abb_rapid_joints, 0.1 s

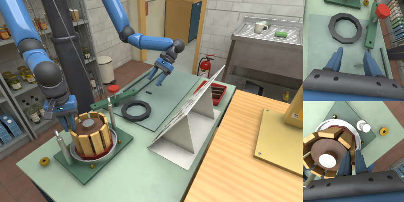R joints -3 30 71 0 -101 -160, 611 -188 952, -1 1 -100, -30 -96 0, 14. L joints 28 19 75 40 -113 82, 489 284 931, -3 -69 -73, -98 -12 15, 55. Torso joints 781. Base. Camera 1174 -204 1420, -66 45 -60, 57 82 -1
T_ROB_R: MoveAbsJ [-2.8,30.3,70.7,0.4,-101.4,-160.0], vmax, fine, tool0;
T_ROB_R: g_MoveTo 14.3;
T_ROB_L: MoveAbsJ [28.0,18.6,74.6,39.9,-112.6,81.8], vmax, fine, tool0;
T_ROB_L: g_MoveTo 54.7;
Set_torso [780.9];
Set_base [0.0,0.0,0.0];

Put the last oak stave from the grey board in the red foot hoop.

T_ROB_R: MoveAbsJ [-2.7,30.2,70.8,0.5,-101.4,-160.0], vmax, fine, tool0;
T_ROB_R: g_MoveTo 19.9;
T_ROB_L: MoveAbsJ [28.1,18.5,74.7,40.0,-112.7,81.8], vmax, fine, tool0;
Set_base [0.0,0.1,0.0];
